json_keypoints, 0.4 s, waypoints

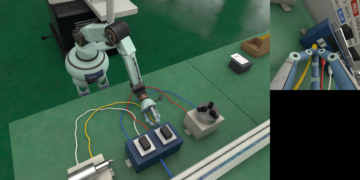R 670 150 52, 97 -4 -25, 8 -89 45, 0, tips 0 -9 148, 5 3 147, -8 6 148. Base. Camera 1093 -252 951, -58 34 -74, 48 88 3
{"arm": {"points": [553.7, 154.8, 81.8, 669.1, 158.6, 47.7, 670.7, 140.5, 57.0], "thumb": [0.0, -9.0, 148.0], "index": [4.8, 3.0, 147.5], "middle": [-8.0, 6.1, 148.3]}, "base": [0.0, 0.0, 0.000]}

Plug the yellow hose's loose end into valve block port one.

{"arm": {"points": [553.8, 154.8, 84.2, 668.3, 167.8, 45.0, 671.5, 131.3, 63.6], "thumb": [0.0, -18.0, 146.9], "index": [14.9, 8.9, 146.2], "middle": [-17.5, 9.6, 145.2]}, "base": [0.3, 0.7, 0.000]}
